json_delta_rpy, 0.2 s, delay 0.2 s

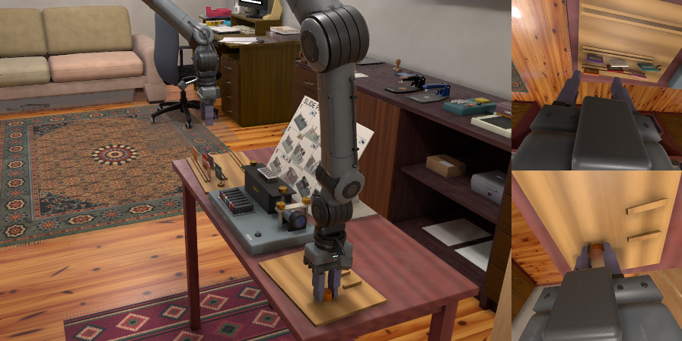R 109 -459 23, -1 0 -100, 99 -17 0, 27. L 267 398 171, 0 0 -100, -27 -96 0, 59. Base. Camera -540 -1175 718, 50 77 -39, 84 -54 1

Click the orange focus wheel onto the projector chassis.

{"right": {"position": {"x": -0.1, "y": 9.0, "z": 20.3}, "grip": 0.00}}
